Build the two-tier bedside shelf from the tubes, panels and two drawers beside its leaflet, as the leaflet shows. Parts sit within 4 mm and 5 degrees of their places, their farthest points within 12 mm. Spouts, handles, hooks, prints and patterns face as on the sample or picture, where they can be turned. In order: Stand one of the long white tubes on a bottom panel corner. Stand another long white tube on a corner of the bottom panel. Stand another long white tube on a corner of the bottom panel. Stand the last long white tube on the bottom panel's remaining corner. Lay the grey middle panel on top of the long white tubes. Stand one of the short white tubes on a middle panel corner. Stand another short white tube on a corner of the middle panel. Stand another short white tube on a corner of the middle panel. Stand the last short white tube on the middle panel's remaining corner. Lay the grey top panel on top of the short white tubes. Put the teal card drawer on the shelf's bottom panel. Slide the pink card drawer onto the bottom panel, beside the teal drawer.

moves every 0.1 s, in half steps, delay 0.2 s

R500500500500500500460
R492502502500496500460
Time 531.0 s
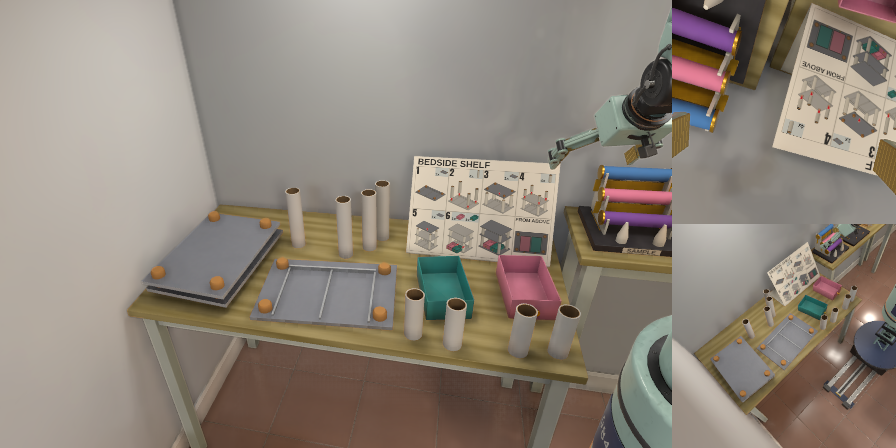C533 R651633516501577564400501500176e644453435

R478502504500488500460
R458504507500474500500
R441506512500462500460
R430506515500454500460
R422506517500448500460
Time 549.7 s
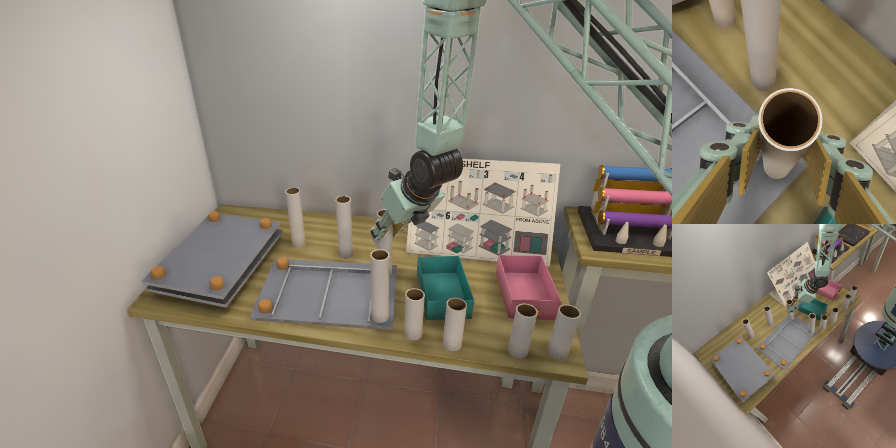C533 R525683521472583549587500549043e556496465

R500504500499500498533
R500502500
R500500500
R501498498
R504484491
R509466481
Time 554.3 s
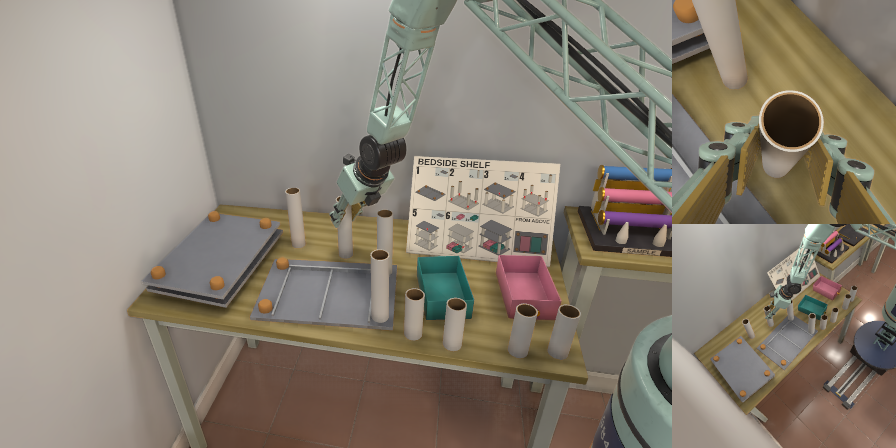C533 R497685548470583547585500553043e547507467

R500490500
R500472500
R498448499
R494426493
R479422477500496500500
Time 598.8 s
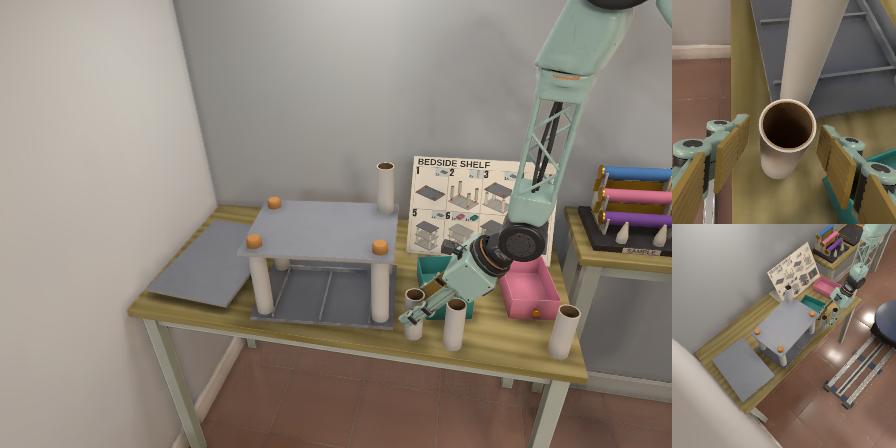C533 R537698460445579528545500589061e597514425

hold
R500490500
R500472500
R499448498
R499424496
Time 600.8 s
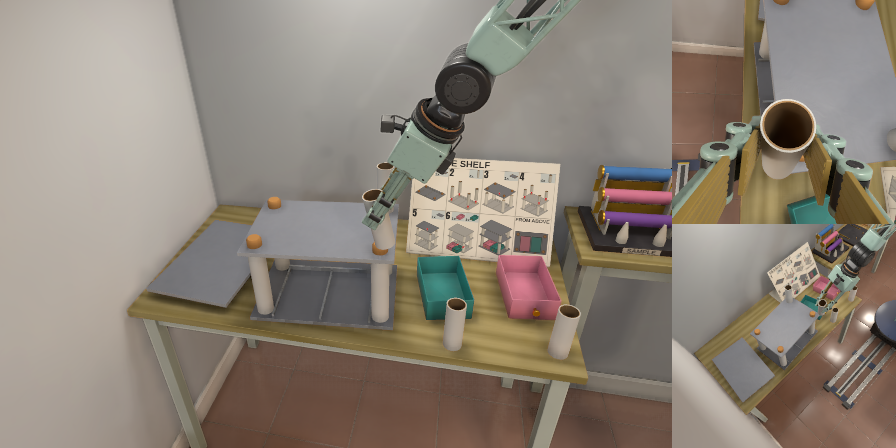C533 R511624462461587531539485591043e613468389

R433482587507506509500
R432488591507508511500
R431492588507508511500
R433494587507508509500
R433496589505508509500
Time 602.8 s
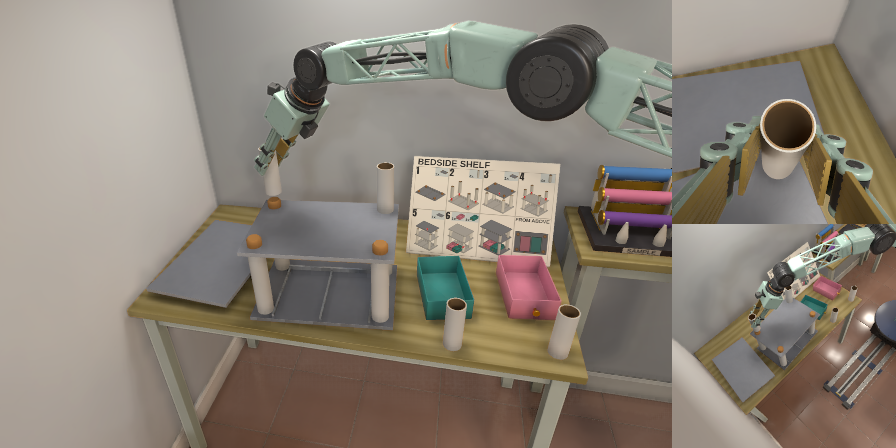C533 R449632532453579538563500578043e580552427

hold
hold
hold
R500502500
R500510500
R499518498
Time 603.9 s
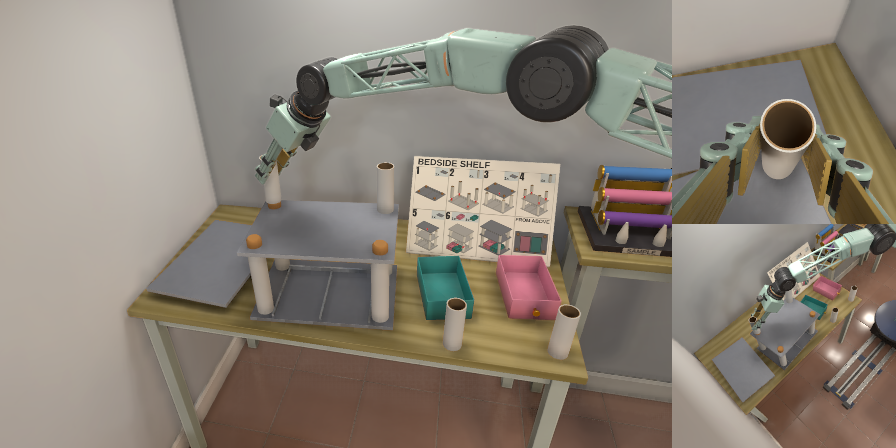C533 R449638532452579539563500578043e580553427

R500530500
R500530500
R500528500
R501522498
hold
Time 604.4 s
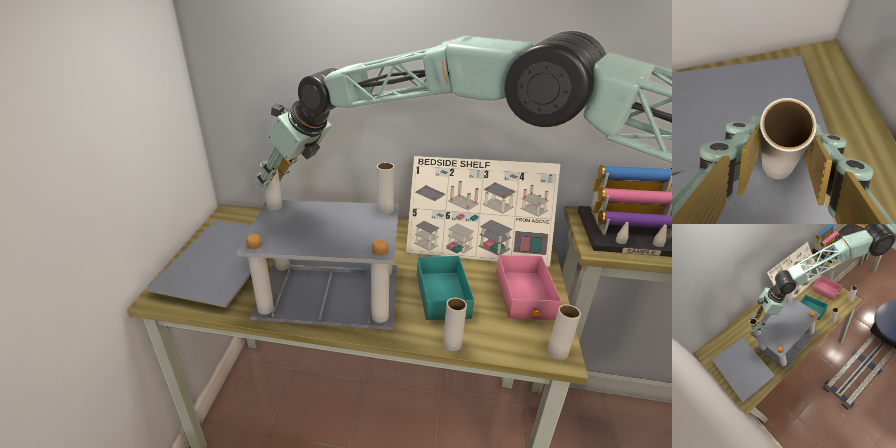C533 R449643532452578539563500578043e580554427

hold
hold
R500504500500500500533
R500500500
hold
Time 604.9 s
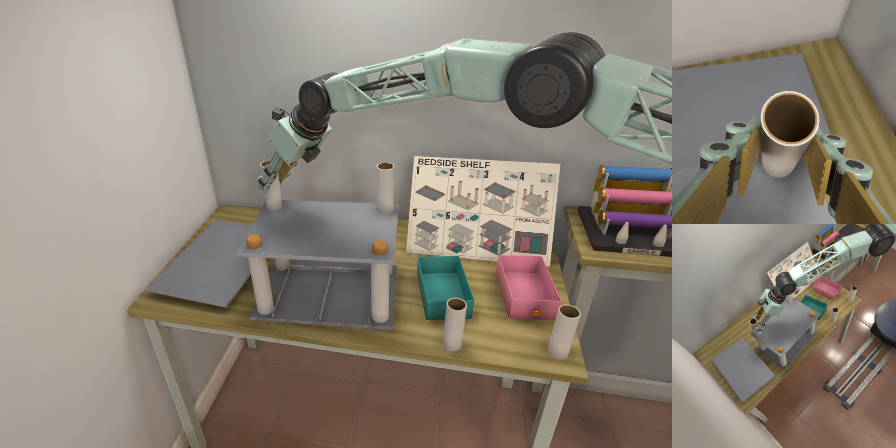C533 R449644532452578539562500578044e580554427

R501494498
R508484492
R519470485499500498500
R536454473499500496500
R551446465498498494500
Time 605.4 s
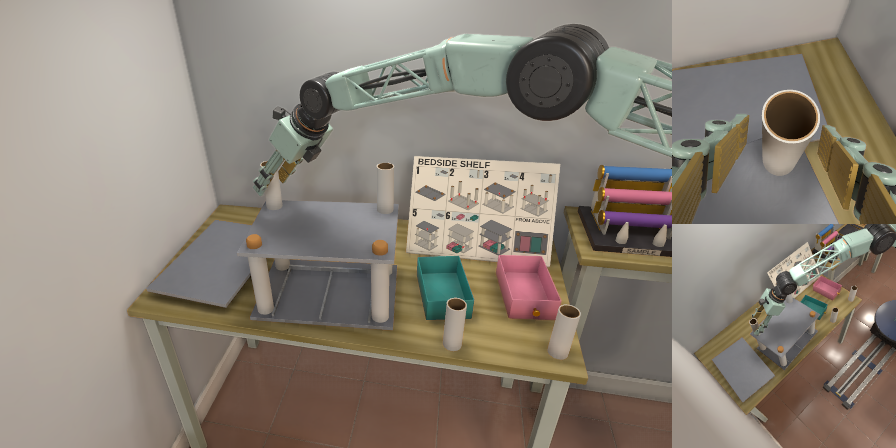C533 R451640530452578539562500578076e581547426

R569454456501496489500
R584472450502494483500
R593496445502492477500
R596510449501490475500
R598518448501488475500
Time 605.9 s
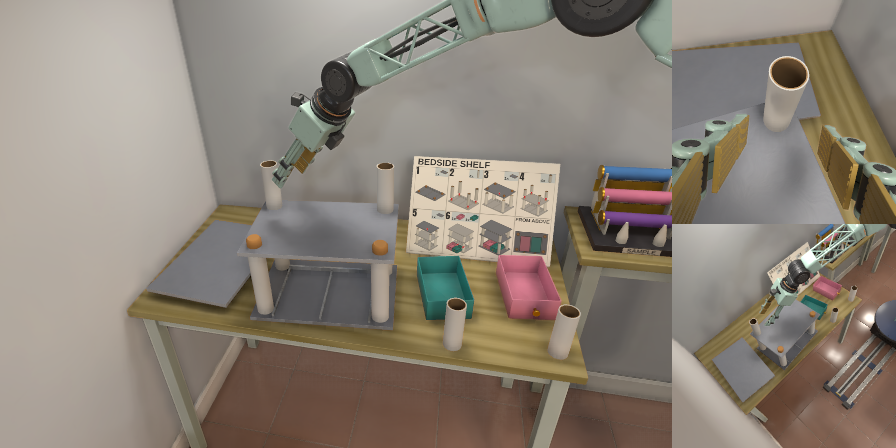C533 R469632519456581540559492581076e590516418

R598520450501486475500
R598520450501486475500
R598522450501486475500
R597520453502486477500
R597520453502486477500
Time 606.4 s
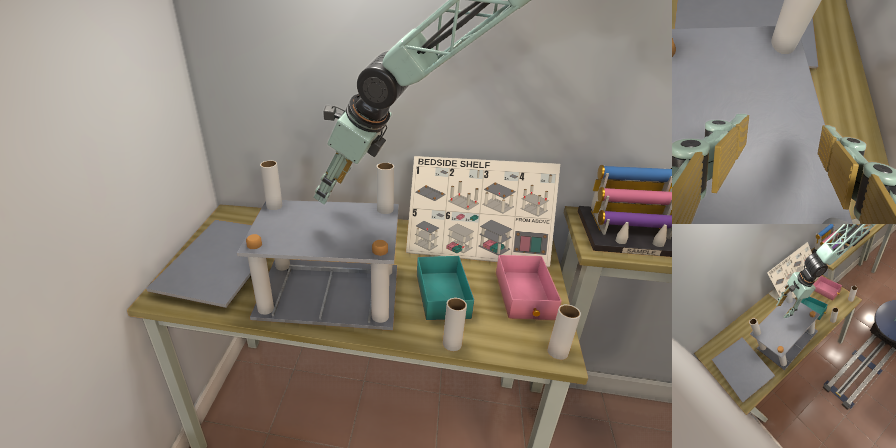C533 R495637505466586539545479587076e599497411

R599522452500486479500
R597522453499486480500
R597522454499484482500
R598524456499484482500
R600524456500484484500
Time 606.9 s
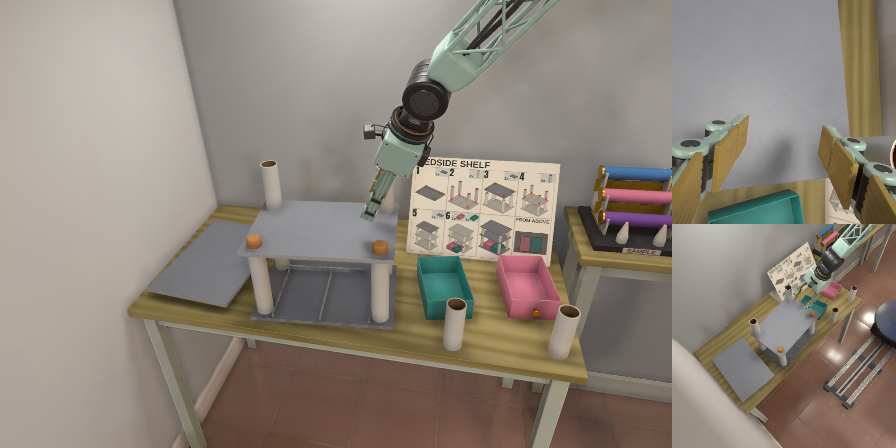C533 R520642492473589537529471591076e608484407

R600524456498484486500
R600526456497484488500
R600528458495484491500
R599530460493486491500
R599532460494486493500
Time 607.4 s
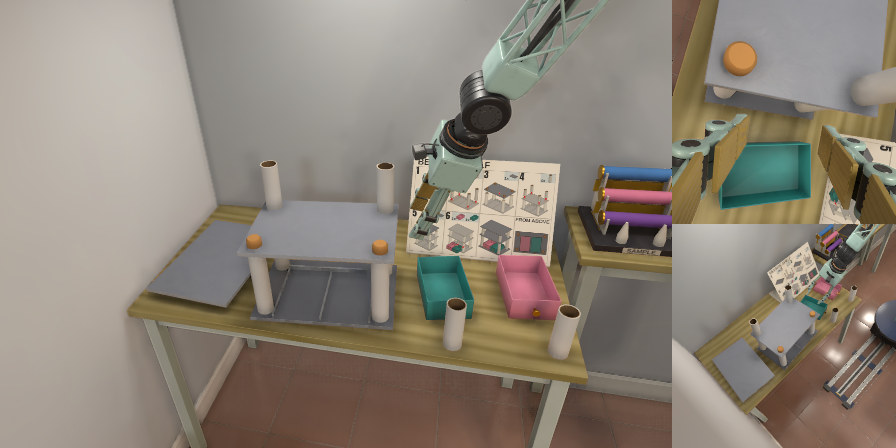C533 R546648479475591533511469594076e618475405

R601534460495486495500
R602538457494486500500
R602542455492488502500
R601544453490490503500
R599542454487490504500
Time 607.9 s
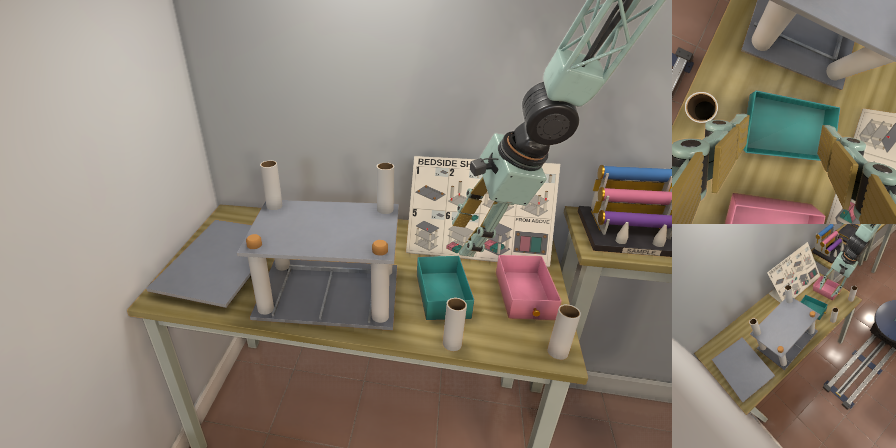C533 R572655470471592526499472596076e630470410

R599542454485490504500
R602540455485492504500
R600540456485492506500
R598538456483492507500
R597540459483494507500
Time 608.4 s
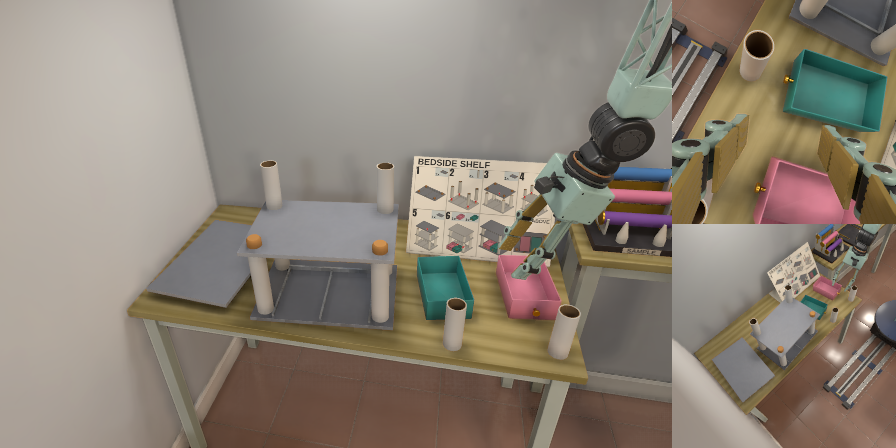C533 R601665457463592513492483598076e643471423

R597540459481494507500
R597538459482496509500
R589534463482496509500
R576530467484498509500
R556524476487498506500
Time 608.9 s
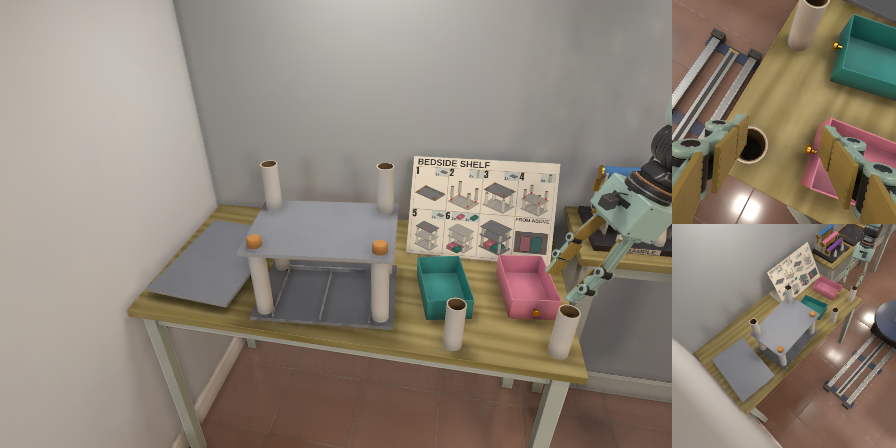C533 R623673447455589501489494599076e663479441

R537516484491498505500
R518510491
hold
hold
hold
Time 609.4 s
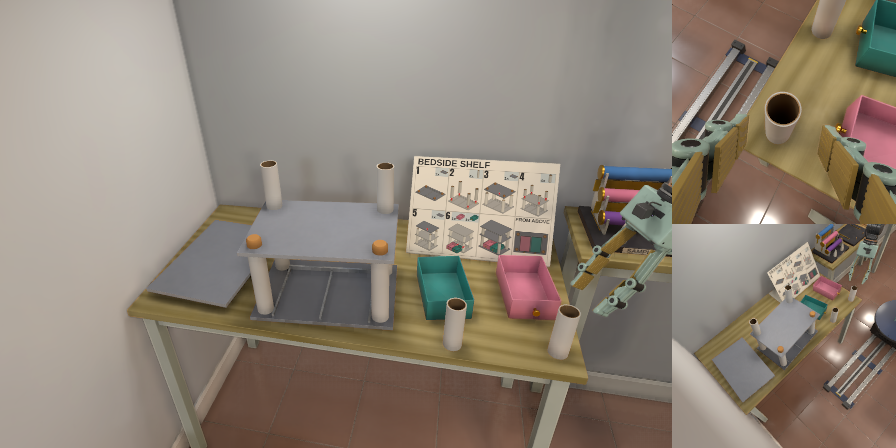C533 R631677443451587495488500599076e673485449

R501500502
hold
R498504501
R489518499500498500500
R481536497500496500500
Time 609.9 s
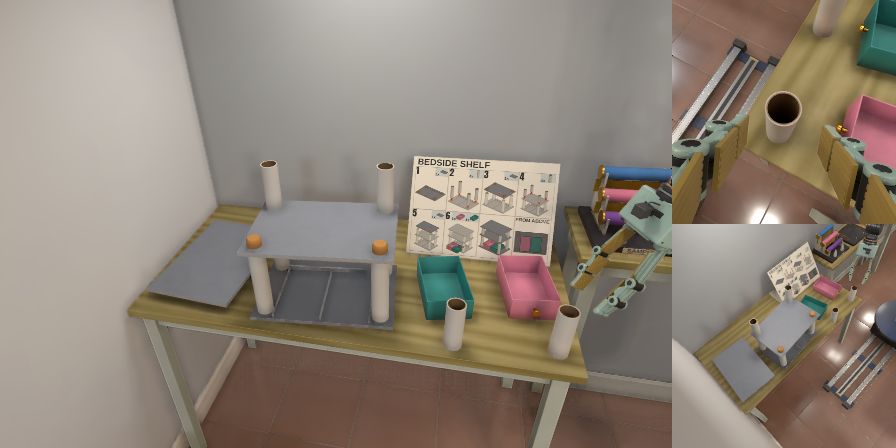C533 R631677443452587494488500599076e672485449

R469558494500494500500
R462568492500494500500
R463568494500494500500
R469556494500494500500
R478540496502496499500
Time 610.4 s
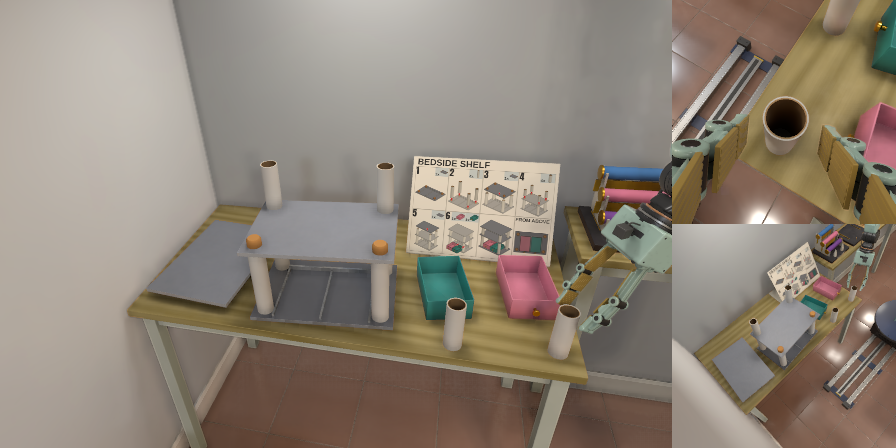C533 R624692442452587491483501599076e662500457

R487524497
R495508497
hold
hold
R500500500
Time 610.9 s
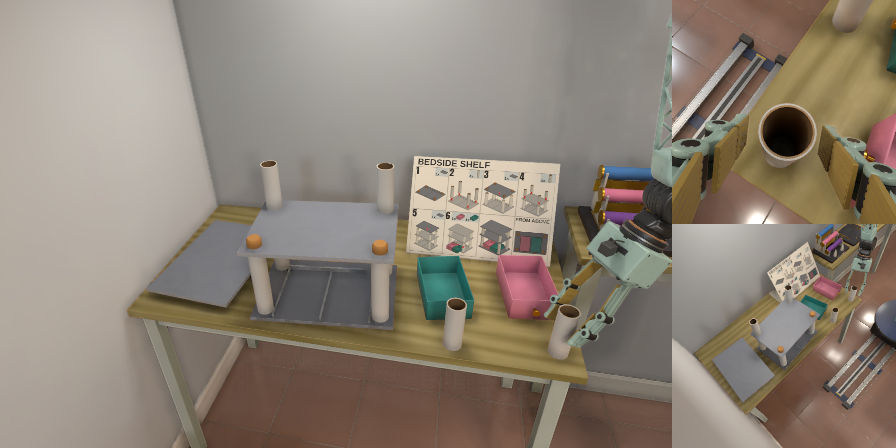C533 R620697441453588491481500598076e657506459

R500500500500500500466
hold
R500500500
hold
hold
hold
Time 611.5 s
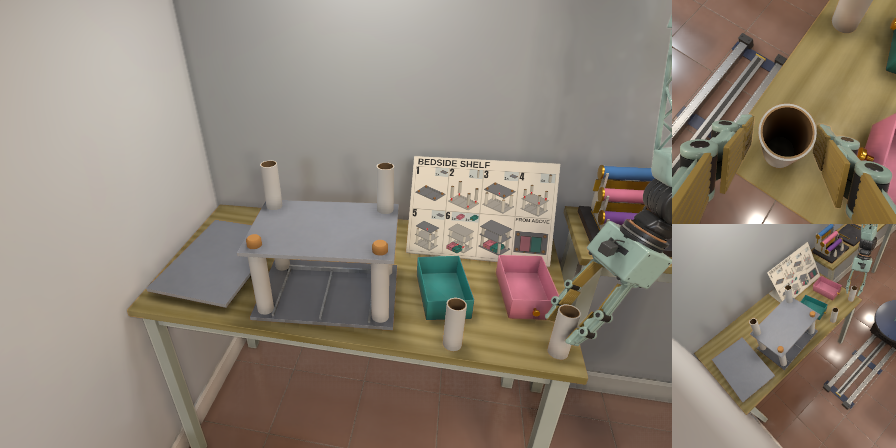C533 R620697441453588491481500598052e657506459

R500494500
R500476500
R498454501
R496426501
R483412507501500498500
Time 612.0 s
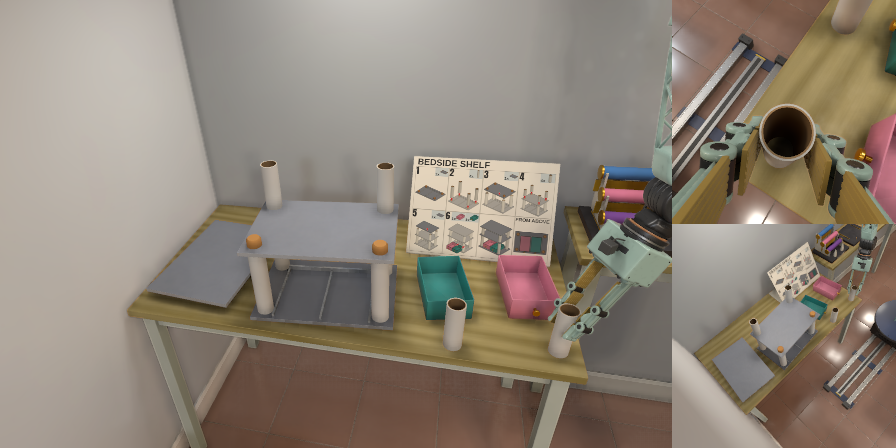C533 R620694441453588491481500598043e658501456

R458412514507502494500
R431426519512506490500
R416438525516510489500
R409446529516512491500
R405448530515514494500
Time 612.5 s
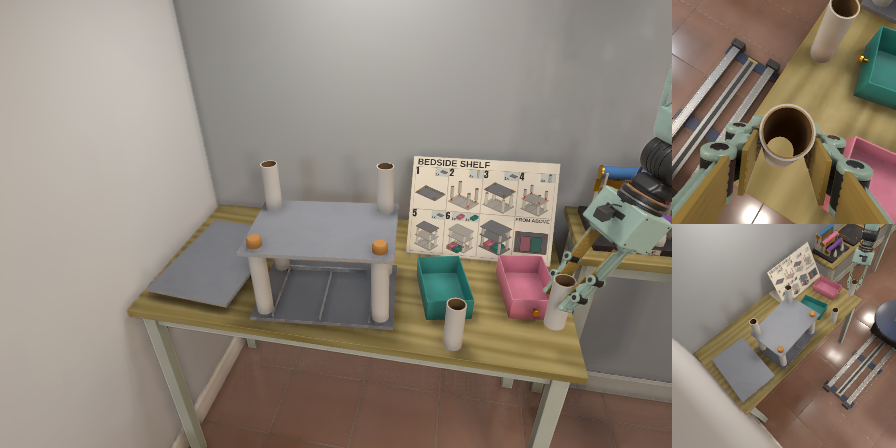C533 R610673445457590498484495599043e650478434

R404450529515516494500
R406448528513518496500
R407448530512520499500
R407448532511522501500
R405448530507522504500
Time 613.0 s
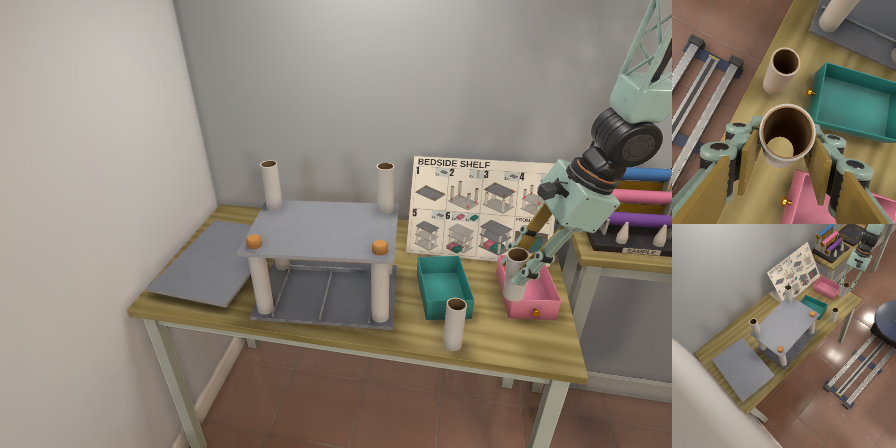C533 R585660452464592514498484599043e635468412

R405446530506524507500
R407446532504526507500
R407446530502526508500
R405446532500526508500
R405444532499526511500
